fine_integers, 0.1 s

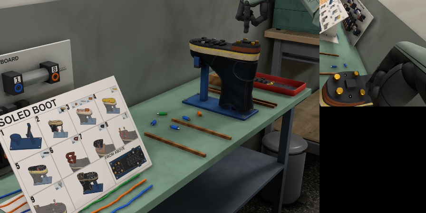R 574 386 1115, -7 25 -97, -26 93 26, 0, tips 28 53 96, 23 58 149, 8 53 90, -13 48 80. Base. Camera -1047 582 1453, 92 8 -38, 8 -100 0
57375,38566,111463,4159,-30484,-3979,0,2764,5299,9634,2310,5765,14900,787,5257,8974,-1349,4825,7985,0,0,0

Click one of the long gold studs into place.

57378,38677,109649,4159,-30504,-3981,0,2770,5313,9603,2296,5742,14924,789,5255,8960,-1346,4826,7973,4,0,-5
